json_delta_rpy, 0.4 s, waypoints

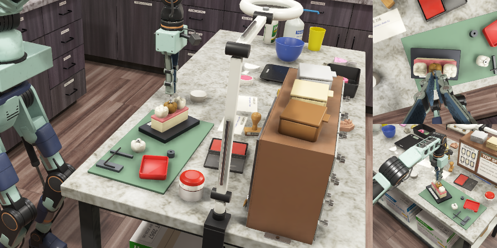R 660 10 147, 2 0 -100, 4 -100 0, 6. Base. Camera 1164 -1109 701, -33 81 -48, 92 40 5

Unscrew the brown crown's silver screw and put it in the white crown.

{"arm": {"position": {"x": -14.2, "y": -51.1, "z": 13.1}, "rotation": {"roll": 0.0, "pitch": 0.1, "yaw": -16.4}, "grip": 0.00}, "base": {"forward": -0.2, "left": 0.1, "turn_left": 0.0}}
